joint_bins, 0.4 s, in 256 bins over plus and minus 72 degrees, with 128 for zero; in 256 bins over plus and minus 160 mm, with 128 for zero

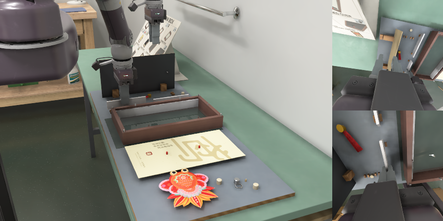R joints -59 70 31 45 0 34 59, 308 226 55, 0 0 -100, 0 -100 0, 5. L joints 27 51 7 86 0 35 -27, 477 399 218, 1 0 -100, 0 -100 0, 26. Torso joints 830. Base. Camera 100 -819 524, 30 85 -44, 94 -33 0

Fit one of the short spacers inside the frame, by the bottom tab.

129 110 135 141 128 126 122 0 128 128 128 128 128 128 128 71 128 128 128 128
